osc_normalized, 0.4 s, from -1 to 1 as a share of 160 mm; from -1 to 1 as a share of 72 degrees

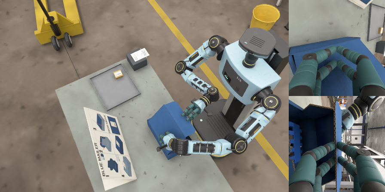R 465 53 194, 98 22 -3, 3 -1 100, 0, tips 19 -8 130, 19 6 130, -19 8 130, -19 -6 130. L 630 91 144, 12 -59 -80, -7 -81 58, 0, tips 18 6 130, 19 -7 130, -19 -6 131, -19 7 131. Base. Camera 865 522 1530, -17 -46 -87, -89 45 -7

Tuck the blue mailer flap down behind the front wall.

[0.047, -0.001, -0.124, -0.001, -0.099, 0.001, 1.00, 0.000, 0.000, 0.000, 0.000, 0.000, 0.000, 0.000, 0.000, 0.000, 0.000, 0.000, 0.000, -0.010, -0.002, -0.009, 0.000, 0.000, 0.000, 0.99, 0.000, 0.000, 0.000, 0.000, 0.000, 0.000, 0.000, 0.000, 0.000, 0.000, 0.000, 0.000, 0.000, 0.000, 0.000]
